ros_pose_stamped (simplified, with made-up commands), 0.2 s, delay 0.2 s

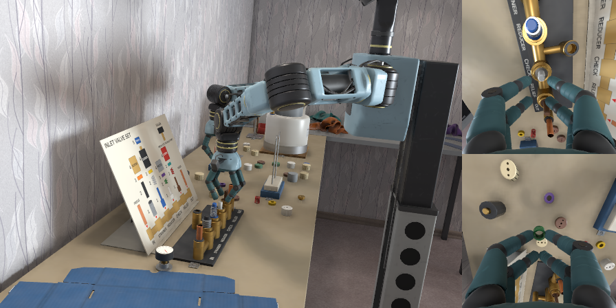R 553 -84 933, 0 0 -100, -99 -17 0, 14, tips 19 -14 131, 19 16 131, -19 7 128, -19 -8 128. L 448 205 901, -2 -1 -100, 98 -18 -1, 23, tips 19 20 130, 19 -19 131, -19 -18 130, -19 18 130. Base. Camera 193 1410 1348, 19 -95 -25, -97 -22 7
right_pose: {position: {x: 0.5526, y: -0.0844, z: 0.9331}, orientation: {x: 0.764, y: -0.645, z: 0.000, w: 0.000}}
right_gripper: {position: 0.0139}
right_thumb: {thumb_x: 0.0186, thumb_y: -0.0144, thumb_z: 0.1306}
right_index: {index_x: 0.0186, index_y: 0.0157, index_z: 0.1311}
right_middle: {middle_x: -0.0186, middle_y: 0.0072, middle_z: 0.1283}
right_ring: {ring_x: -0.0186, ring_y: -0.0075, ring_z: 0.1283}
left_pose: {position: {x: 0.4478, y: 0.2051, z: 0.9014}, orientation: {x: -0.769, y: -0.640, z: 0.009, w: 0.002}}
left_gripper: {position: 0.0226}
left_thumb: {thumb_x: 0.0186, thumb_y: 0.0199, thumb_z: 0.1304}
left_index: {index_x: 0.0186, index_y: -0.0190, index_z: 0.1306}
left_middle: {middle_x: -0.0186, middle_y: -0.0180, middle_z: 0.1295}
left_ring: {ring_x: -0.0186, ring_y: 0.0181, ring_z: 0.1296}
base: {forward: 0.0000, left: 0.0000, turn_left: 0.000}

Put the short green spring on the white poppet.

right_pose: {position: {x: 0.5515, y: -0.0840, z: 0.9338}, orientation: {x: 0.764, y: -0.645, z: 0.000, w: 0.000}}
right_gripper: {position: 0.0002}
right_thumb: {thumb_x: 0.0186, thumb_y: -0.0075, thumb_z: 0.1285}
right_index: {index_x: 0.0186, index_y: 0.0033, index_z: 0.1267}
right_middle: {middle_x: -0.0186, middle_y: 0.0046, middle_z: 0.1271}
right_ring: {ring_x: -0.0186, ring_y: -0.0048, ring_z: 0.1271}
left_pose: {position: {x: 0.3972, y: 0.2273, z: 0.9217}, orientation: {x: -0.769, y: -0.640, z: 0.004, w: -0.001}}
left_gripper: {position: 0.0242}
left_thumb: {thumb_x: 0.0186, thumb_y: 0.0209, thumb_z: 0.1304}
left_index: {index_x: 0.0186, index_y: -0.0203, index_z: 0.1307}
left_middle: {middle_x: -0.0186, middle_y: -0.0211, middle_z: 0.1306}
left_ring: {ring_x: -0.0186, ring_y: 0.0208, ring_z: 0.1310}
base: {forward: -0.0001, left: 0.0000, turn_left: 0.000}
